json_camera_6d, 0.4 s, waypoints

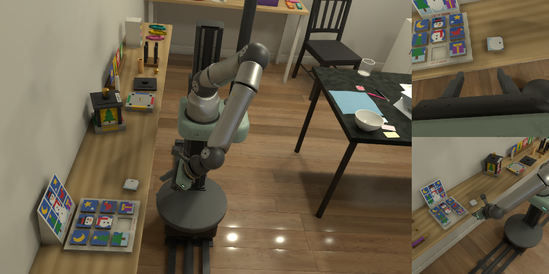R -149 169 1178, -76 47 44, 7 -62 78, 66. Base. Camera 1799, 10 -77 -63
{"arm": {"position": [-0.149, 0.169, 1.178], "rotation": [-0.641, -0.627, -0.442, 0.069, -0.621, 0.780], "gripper": 0.066}, "base": [0.000, 0.000, 0.000]}

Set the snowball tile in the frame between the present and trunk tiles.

{"arm": {"position": [-0.131, 0.164, 1.218], "rotation": [-0.515, -0.696, -0.501, 0.084, -0.622, 0.778], "gripper": 0.066}, "base": [0.000, 0.000, 0.000]}
